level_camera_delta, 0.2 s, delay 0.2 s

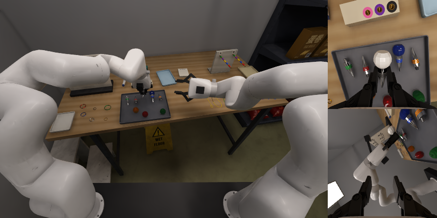R 80 462 559, -99 3 17, -6 85 -52, 47. L -124 556 639, -1 96 26, 100 2 -1, 19. Camera 644, 0 75 66, 100 0 0

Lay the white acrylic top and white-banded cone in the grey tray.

R500500499608496481500 L495547499503481499481
